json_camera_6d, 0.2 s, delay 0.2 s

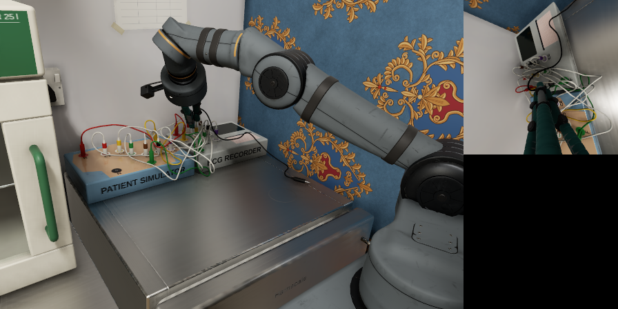R -107 -95 963, 0 42 91, 83 51 -23, 13. Camera 451, 5 -91 -41
{"arm": {"position": [-0.107, -0.095, 0.963], "rotation": [0.559, -0.752, 0.350, 0.829, 0.507, -0.235], "gripper": 0.013}}

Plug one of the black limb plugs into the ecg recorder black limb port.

{"arm": {"position": [-0.110, -0.072, 0.975], "rotation": [0.562, -0.794, 0.230, 0.827, 0.538, -0.163], "gripper": 0.000}}
